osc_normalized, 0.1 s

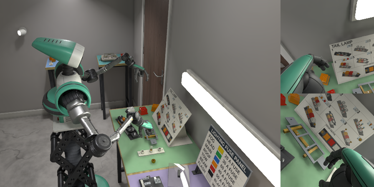R 454 -179 98, 0 0 -100, 97 26 0, 37, tips 15 21 124, 23 73 126, 6 72 126, -10 40 66, -21 39 59. L 552 218 317, 1 -46 -89, -100 -4 0, 69, tips 15 -5 124, 24 -89 126, 6 -89 126, -10 -40 66, -21 -39 60. Base. Camera 9 -1458 1124, 27 84 -46, 96 -29 2

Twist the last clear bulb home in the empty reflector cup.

[0.033, -0.124, -0.008, -0.003, 0.001, 0.104, 0.24, 0.000, 0.000, 0.000, 0.000, 0.000, 0.000, 0.000, 0.000, 0.000, 0.000, 0.000, 0.000, 0.000, 0.000, 0.000, 0.000, 0.000, 0.000, 0.000, 0.000, 0.000, -0.43, 0.000, 0.000, 0.000, 0.000, 0.000, 0.000, 0.000, 0.000, 0.000, 0.000, 0.000, 0.000, 0.000, 0.000, 0.000, 0.000, 0.000, 0.000]
